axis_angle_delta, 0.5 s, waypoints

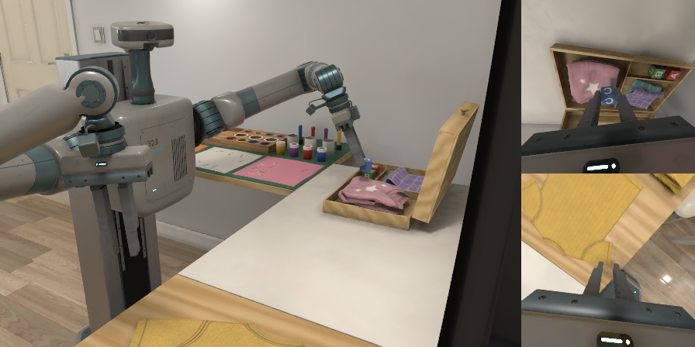R 434 -444 183, 9 0 -100, -86 -50 -8, 24. L 556 366 128, 39 12 -91, -30 95 0, 33. Base. Camera 980 -897 549, -49 80 -33, 85 52 -1

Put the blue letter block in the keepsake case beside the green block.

right position: 0.0 0.0 0.0; rotation: -0.92 -0.34 -0.17 0.1
left position: -2.9 10.2 -2.9; rotation: 0.00 -0.01 -1.00 15.9; gripper: 2.3
